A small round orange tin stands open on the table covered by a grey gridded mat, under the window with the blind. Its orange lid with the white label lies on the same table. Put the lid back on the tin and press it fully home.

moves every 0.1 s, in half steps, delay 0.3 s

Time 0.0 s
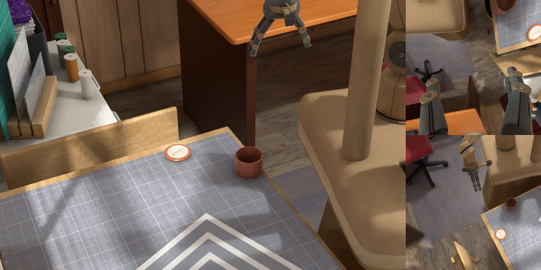C536 R535673574500600500402500483106t500437622i510562623m490562623e578598547

R503502503
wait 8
R498502501498502501500
R482512495494506502500t500506500i500494500m500494500
R463524487489512505500t500512500i500489500m500489500
R449532481486518508500t500511500i500489500m500489500
R442536477484522509500t500510499i500490499m500490499
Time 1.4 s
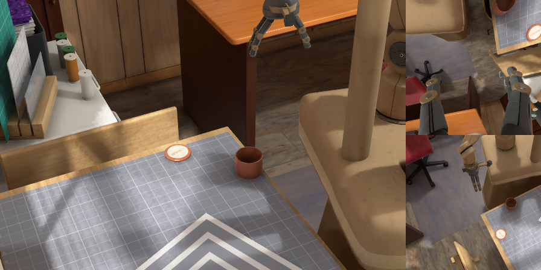C536 R534673573500600499401500484106t500437622i510562623m490562623e578598547

R439540476482522509500t500507500i500490499m500490499
R437542476480522510500t500506499i500489495m500489495
R438542478480524510500t500505500i500495499m500495499
R440542477482524509500t500506497i500495496m500495496
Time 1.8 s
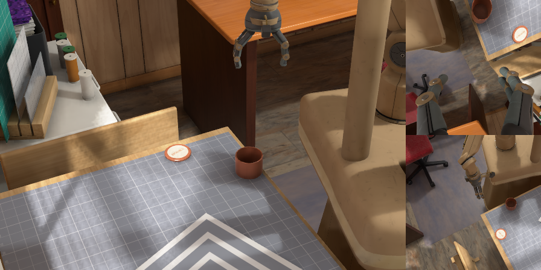C536 R522680568495599489400494498084t500450622i510548623m490548623e570602550

R439544476482522509500t500506495i500498498m500498498
R440546477482522511500t500505501i500492498m500492498
R440546479482524511500t500499499i500499498m500499498
R442546477480524510500t500508499i500496500m500496500
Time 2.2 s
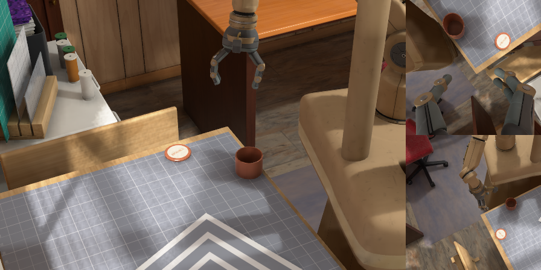C536 R508689562486596477402490516067t500457621i510539620m490539620e561610554

R442550477480524510500t500518495i500490499m500490499
R444552478482524511500t500525493i500484498m500484498
R447554480482524511500t500494498i500505499m500505499
R447554482482524509500t500486500i500510500m500510500
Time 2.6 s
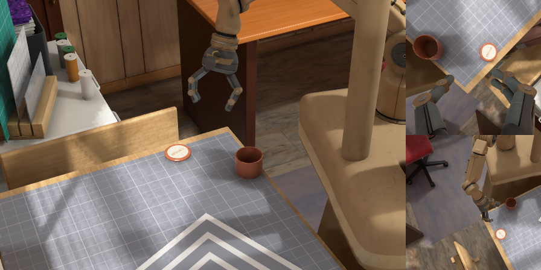C536 R495699556476591467407488534057t500463619i510535618m490535618e552619556

R454556484482522509500
R461554486484520509500
R471546492488518508500
R482536495490514507500
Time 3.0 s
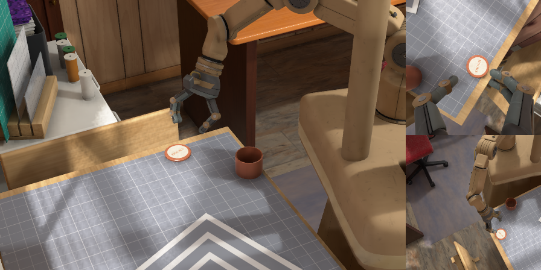C536 R482711551464585460415488552055t500465617i510535618m490535618e546632557

R491522498
hold
hold
hold
